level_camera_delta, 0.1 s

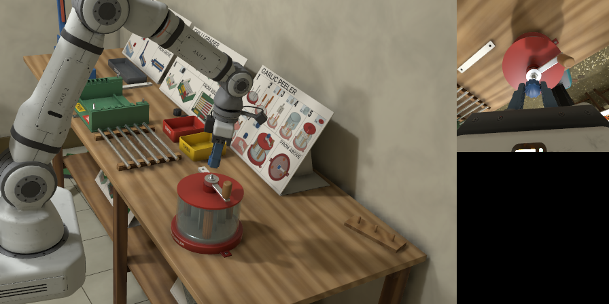R 30 707 1289, -14 99 0, 0 0 -100, 30. Camera 933, 4 47 88, 100 -9 0

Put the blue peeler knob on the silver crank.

R501511498500500504470
